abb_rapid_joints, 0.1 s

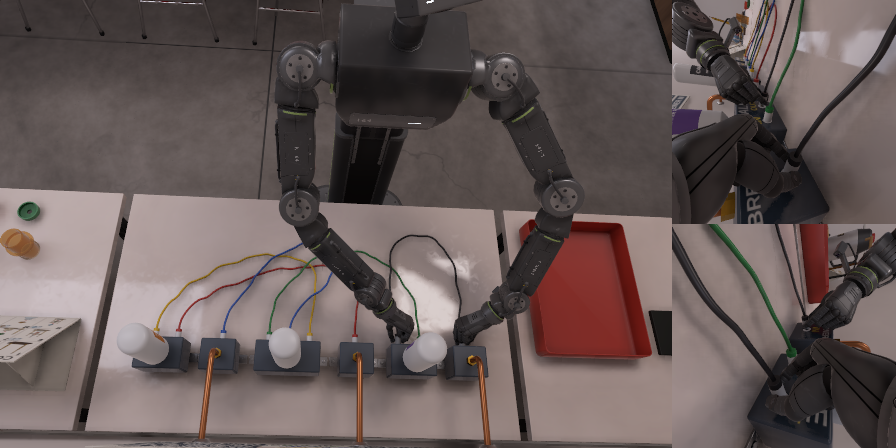R joints 44 4 -88 49 32 -10 -30, 545 80 39, 61 -1 -79, 1 100 0, 7, tips 14 25 105, 14 52 106, 6 37 52, -8 36 47, -18 35 43. L joints 51 42 -103 57 0 24 12, 545 259 41, 58 0 -81, 0 100 0, 7, tips 14 -25 104, 13 -52 106, 5 -38 53, -9 -36 47, -19 -35 42. Torso joints 870. Base. Camera 785 -166 1381, -40 5 -92, -2 100 6
T_ROB_R: MoveAbsJ [43.5,4.0,-88.0,49.3,32.2,-10.4,-29.6], vmax, fine, tool0;
T_ROB_R: g_MoveTo 7.3;
T_ROB_R: Set_thumb [14.4,24.9,104.6];
T_ROB_R: Set_index [13.8,52.1,105.9];
T_ROB_R: Set_middle [5.7,37.4,52.5];
T_ROB_R: Set_ring [-8.3,36.1,47.1];
T_ROB_R: Set_little [-17.9,34.6,43.0];
T_ROB_L: MoveAbsJ [51.4,42.2,-102.6,56.8,0.1,23.7,11.7], vmax, fine, tool0;
T_ROB_L: g_MoveTo 7.4;
T_ROB_L: Set_thumb [13.8,-24.8,104.5];
T_ROB_L: Set_index [13.0,-51.6,106.4];
T_ROB_L: Set_middle [5.4,-37.9,52.9];
T_ROB_L: Set_ring [-8.6,-36.1,46.9];
T_ROB_L: Set_little [-18.8,-35.0,42.5];
Set_torso [869.8];
Set_base [0.0,0.0,0.0];

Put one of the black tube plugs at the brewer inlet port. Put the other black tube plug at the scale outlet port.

T_ROB_R: MoveAbsJ [39.0,6.3,-82.1,55.5,24.9,-14.2,-29.1], vmax, fine, tool0;
T_ROB_R: g_MoveTo 11.4;
T_ROB_R: Set_thumb [14.4,20.9,103.6];
T_ROB_R: Set_index [12.8,55.1,104.9];
T_ROB_R: Set_ring [-8.3,36.2,46.8];
T_ROB_R: Set_little [-17.6,34.7,43.1];
T_ROB_L: MoveAbsJ [49.6,45.3,-101.1,62.3,0.2,21.0,9.7], vmax, fine, tool0;
T_ROB_L: g_MoveTo 13.4;
T_ROB_L: Set_thumb [13.8,-19.8,104.5];
T_ROB_L: Set_index [13.0,-57.6,105.4];
T_ROB_L: Set_middle [5.4,-37.9,53.8];
T_ROB_L: Set_ring [-8.6,-35.1,47.9];
T_ROB_L: Set_little [-18.8,-35.0,43.5];
Set_base [-0.3,0.0,0.0];
